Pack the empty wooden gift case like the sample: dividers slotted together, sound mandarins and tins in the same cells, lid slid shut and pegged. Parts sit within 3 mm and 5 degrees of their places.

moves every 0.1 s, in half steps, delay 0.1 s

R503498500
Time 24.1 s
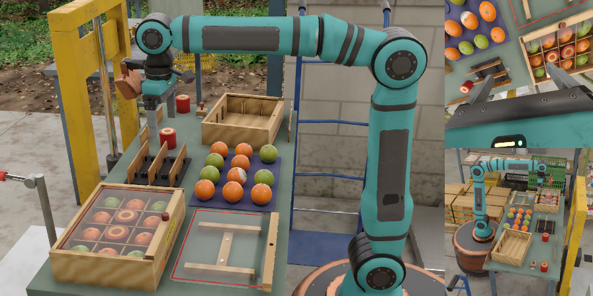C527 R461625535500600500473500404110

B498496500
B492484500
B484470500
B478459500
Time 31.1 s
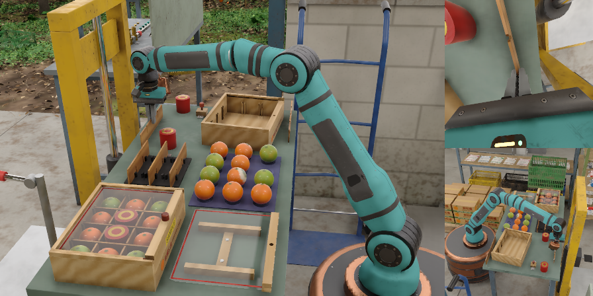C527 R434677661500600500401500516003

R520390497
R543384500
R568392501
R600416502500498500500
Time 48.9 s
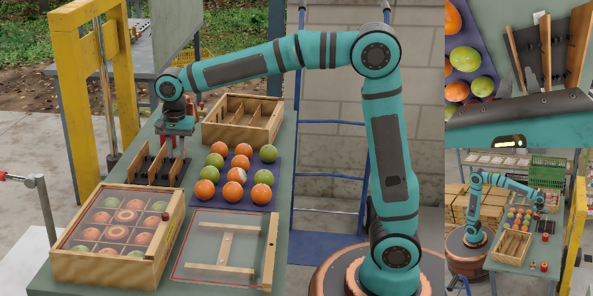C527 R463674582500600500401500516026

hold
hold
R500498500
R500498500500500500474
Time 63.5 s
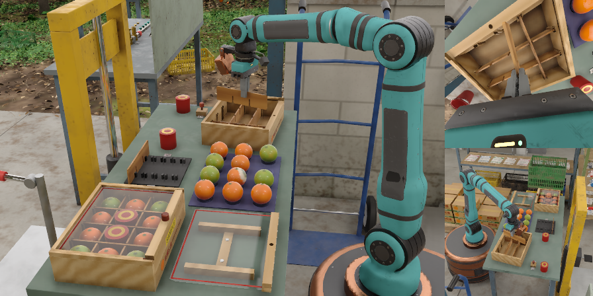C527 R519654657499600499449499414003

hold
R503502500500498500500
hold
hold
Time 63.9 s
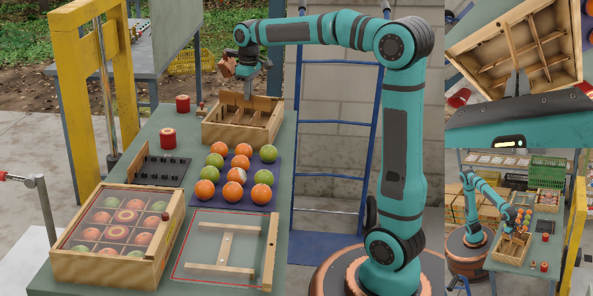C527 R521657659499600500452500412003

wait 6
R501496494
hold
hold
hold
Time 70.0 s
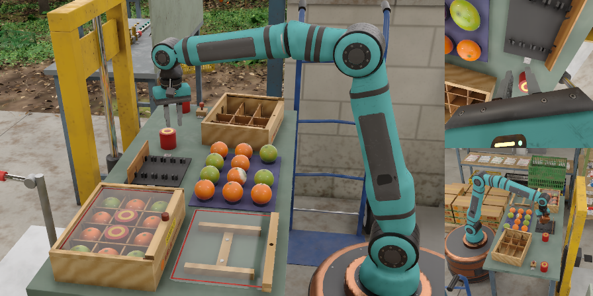C527 R457659608500600500403500475026

R394514410500550503500
R408524422500544503500
R434540442498534501500
R458544464498522501500
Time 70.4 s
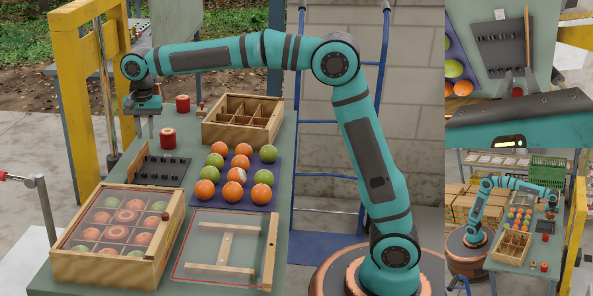C527 R437661591500600501400500507026

R479532483
hold
R502500499
hold
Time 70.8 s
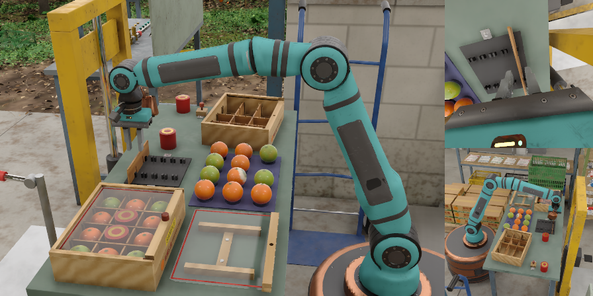C527 R431668586500600500401500516026

hold
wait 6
R501498502
R502498503
hold
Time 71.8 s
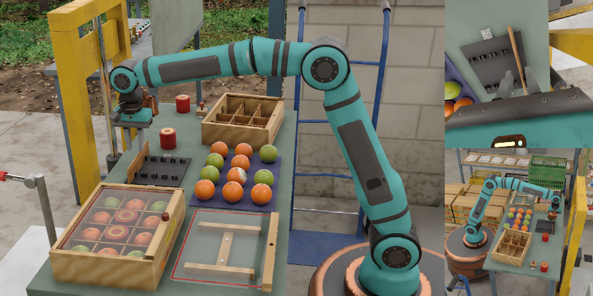C527 R432668587500600500401500516026

hold
hold
R503518500
R503540500
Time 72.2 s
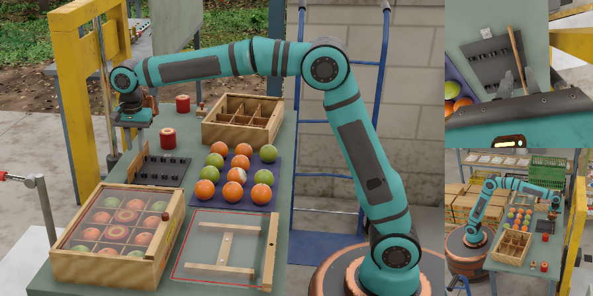C527 R432668587500600500401500516026

R501554502
R501552502
R501532502
R503514500
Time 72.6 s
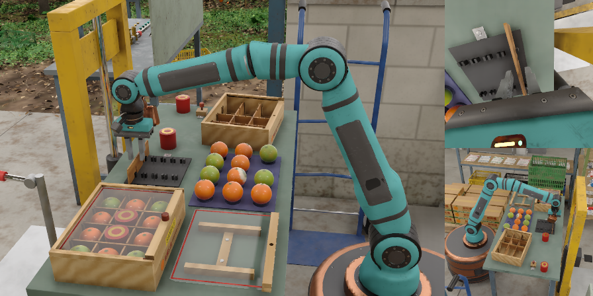C527 R432677587500600500401500516026

hold
hold
R502496499500500500474
hold
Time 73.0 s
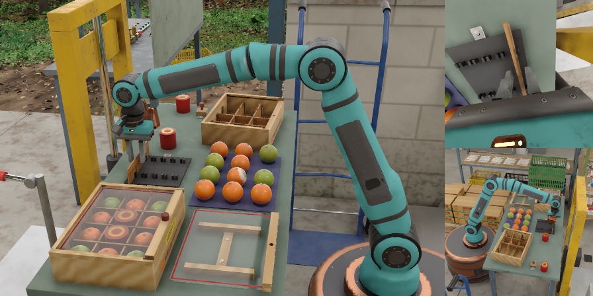C527 R432678587500600500401500516026

R502498499
hold
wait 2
R503470500
R504440502
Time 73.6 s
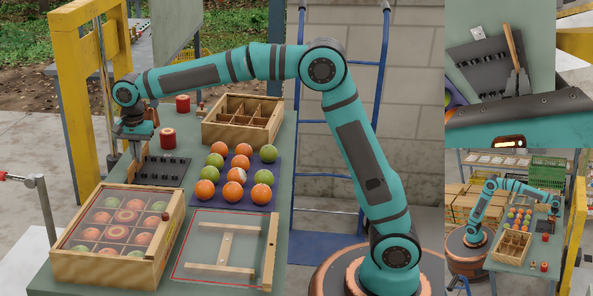C527 R432678587500600500401500516003

R512400509500496500500
R522382519500492500500
R546382541500484500500
R567400562500476500500
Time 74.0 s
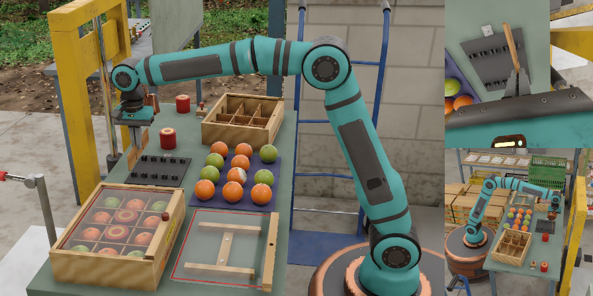C527 R433664589500600500401500514003

R591430584500466500500
R605458599500460500500
R614480607500458500500
R617492607502458499500
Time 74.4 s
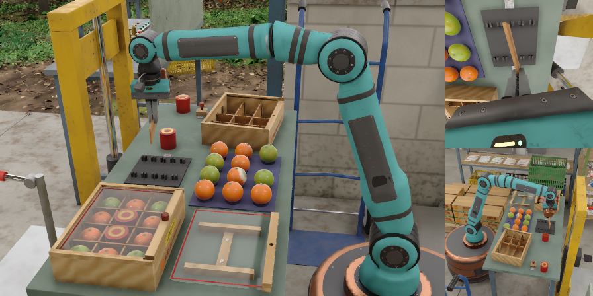C527 R447650602500600499400500495003

R618498609502458499500
R618498609503456500500
R618498609502456499500
R617498607502456499500
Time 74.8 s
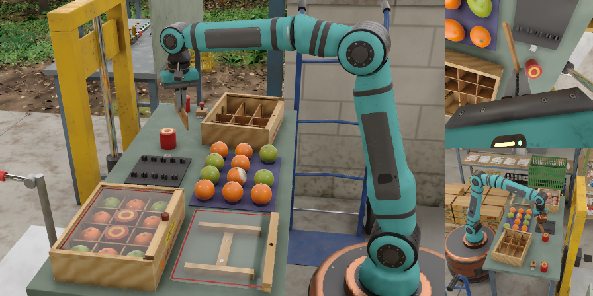C527 R468649622500600499405499469003

R617498607502456499500
R617498607502456499500
R618498609503456500500
R617498607503456500500
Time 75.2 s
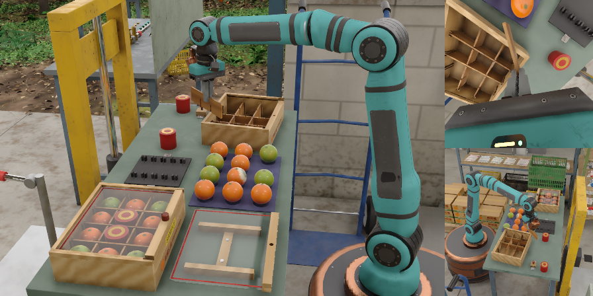C527 R489650641500600499417499444003

R617500607502458499500
R614500604502458499500
R608506599502460499500
R598514589502462499500
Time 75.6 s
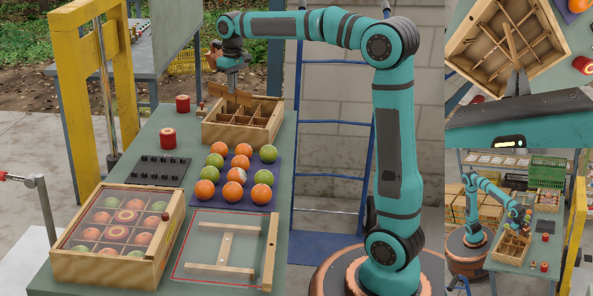C527 R510650661500600500435499424003

R575528569502472499500
R554538547502480499500
R528530524
hold
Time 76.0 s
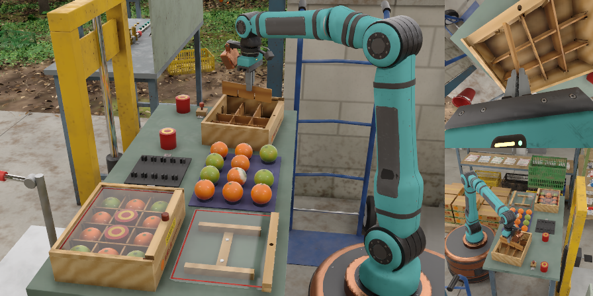C527 R524655674500600500451500413003

hold
R500498497500500500500
hold
hold
hold
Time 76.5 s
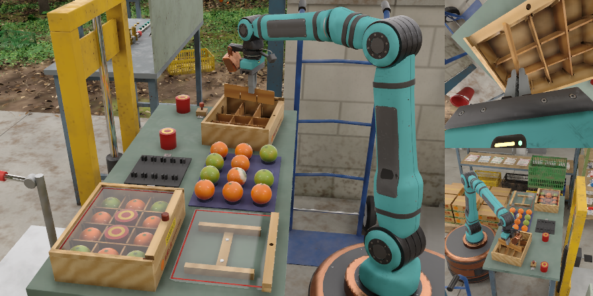C527 R526657675500600500452500412003

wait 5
R502496496
hold
hold
hold
R499514498
R499530498500498500500
